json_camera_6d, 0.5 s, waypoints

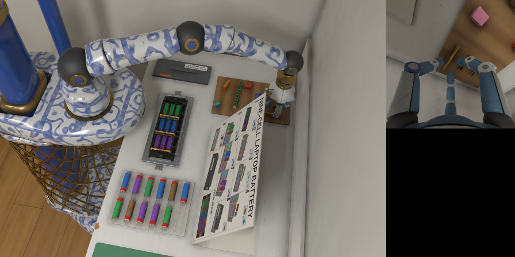R 299 -71 1425, -1 53 85, 18 -83 52, 32, tips 0 -24 146, 21 12 147, -21 12 146. Base. Camera 1213, 2 -53 -85
{"arm": {"position": [0.299, -0.071, 1.425], "rotation": [-0.983, -0.160, 0.089, 0.183, -0.835, 0.519], "gripper": 0.032, "thumb": [0.000, -0.024, 0.146], "index": [0.021, 0.012, 0.147], "middle": [-0.021, 0.012, 0.146]}, "base": [0.000, 0.000, 0.000]}

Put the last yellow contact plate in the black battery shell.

{"arm": {"position": [0.294, -0.062, 1.439], "rotation": [-0.985, -0.153, 0.084, 0.175, -0.841, 0.513], "gripper": 0.017, "thumb": [0.000, -0.016, 0.146], "index": [0.013, 0.008, 0.147], "middle": [-0.013, 0.008, 0.146]}, "base": [0.000, 0.000, 0.000]}
